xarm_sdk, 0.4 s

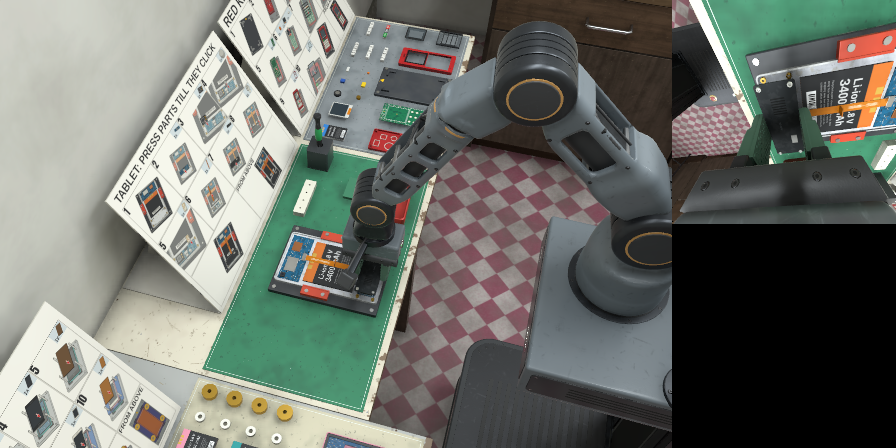R 457 39 48, 0 0 -100, 100 2 0, 37. Base. Camera 294 742 1121, 19 -57 -80, -96 -30 -1
arm.set_servo_cartesian([457.4, 39.4, 48.2, -179.8, 0.0, 90.9])
arm.set_gripper_position(333)
base.move(0.0, 0.0, 0.0)

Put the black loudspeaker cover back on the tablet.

arm.set_servo_cartesian([457.7, 39.4, 38.9, -179.9, 0.0, 90.8])
arm.set_gripper_position(258)
base.move(0.1, 0.0, 0.0)
